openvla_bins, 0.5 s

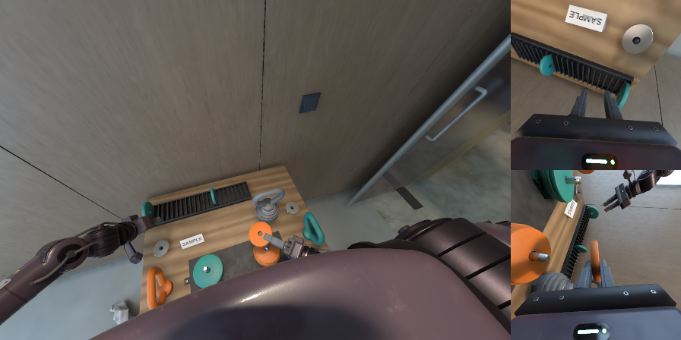R 45 237 592, -85 -26 45, -26 -55 -80, 14. L -399 205 666, 6 6 100, -88 47 2, 30. Base. Camera 822, 0 -60 -80

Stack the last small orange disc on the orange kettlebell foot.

151 173 157 120 95 161 0 58 109 164 97 101 171 69 128 128 128
